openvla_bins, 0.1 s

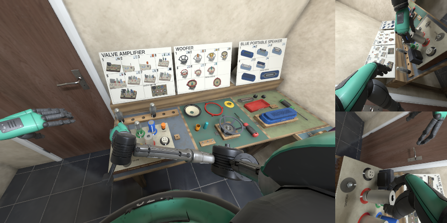R -170 119 498, 22 24 95, -90 -33 29, 32, tips 15 23 124, 24 70 125, 7 70 125, -10 43 56, -22 42 51. L -429 64 431, -7 19 98, -83 53 -16, 96, tips 15 12 123, 21 -106 124, 4 -106 125, -13 -107 122, -28 -104 102. Base. Head -14 46. Camera 603, 1 -68 -73

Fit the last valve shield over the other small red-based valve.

128 130 130 128 128 128 47 129 127 128 128 128 128 128 128 128 128 128 128 128 128 128 128 128 128 128 128 128 255 128 128 128 128 128 128 128 128 128 128 128 128 128 128 128 128 128 128 128 128
